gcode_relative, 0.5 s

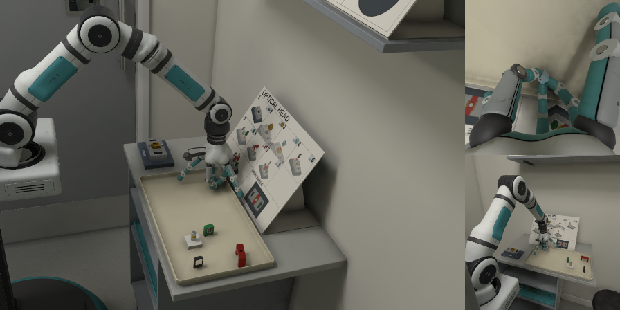R 627 -83 873, 1 -9 -100, 68 74 -6, 14, tips 0 -15 146, 105 -34 135, 8 12 146, -8 13 146, -103 -33 138. Base. Camera 163 -1301 1808, 33 78 -53, 94 -33 10

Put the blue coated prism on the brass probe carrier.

G91 G1 X-3.2 Y5.5 Z18.5 A0.0 B-1.8 C2.0 S0.0
M100 (thumb) 0.0 -0.9 0.6
M100 (index) -9.5 2.8 5.3
M100 (middle) 1.2 -0.3 0.1
M100 (ring) -0.9 -0.5 -0.1
M100 (little) 3.3 0.8 1.7
